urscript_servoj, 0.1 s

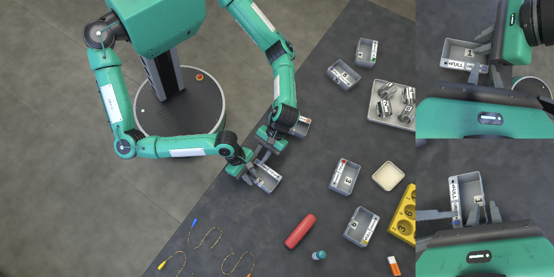R joints 59 18 -57 85 -144 76 35, 758 -49 32, 57 17 -80, 30 -96 0, 24. L joints 57 16 -44 79 -112 80 -30, 716 9 63, 17 -59 -79, -96 -29 1, 24. Torso joints 592. Base. Camera 995 -330 1282, -35 17 -92, 55 83 -5
servoj([1.0219, 0.3215, -0.9962, 1.4798, -2.5152, 1.3262, 0.6112]) # right
rq_move(199) # right
servoj([0.9893, 0.2773, -0.7658, 1.3760, -1.9567, 1.3980, -0.5209]) # left
rq_move(198) # left
set_torso([0.592])
set_base([0.000, 0.000, 0.0000])

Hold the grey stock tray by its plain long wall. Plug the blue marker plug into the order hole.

servoj([1.0427, 0.3347, -0.9838, 1.5258, -2.4955, 1.3741, 0.6221]) # right
servoj([1.0090, 0.3023, -0.7513, 1.4095, -1.9328, 1.4320, -0.5021]) # left
